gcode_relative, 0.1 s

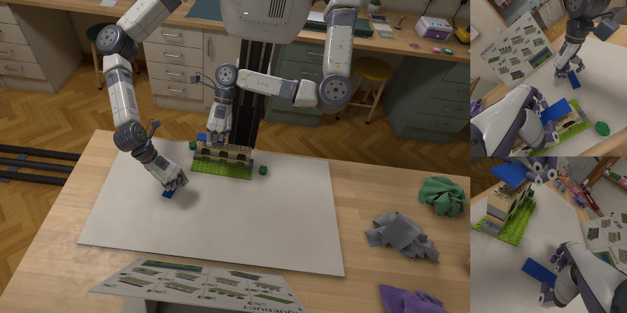R 527 -236 35, -1 0 -100, 27 96 0, 26, tips 16 18 107, 16 75 108, 6 44 74, -10 40 66, -22 39 60. L 391 -121 128, -2 -7 -100, -100 4 2, 16, tips 17 -26 106, 18 -68 108, 6 -44 64, -10 -41 58, -22 -41 52. Base. Camera 1040 -44 851, -63 1 -78, -9 99 9

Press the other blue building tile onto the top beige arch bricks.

T1 G91 G1 X0.0 Y0.0 Z0.0 A0.0 B0.0 C0.0 S26.2
T1 M100 (thumb) 0.0 0.8 -1.9
T1 M100 (index) -0.2 3.2 0.7
T1 M100 (middle) 0.0 1.0 1.5
T2 G91 G1 X-0.1 Y0.4 Z-1.7 A0.0 B0.0 C0.0 S0.4
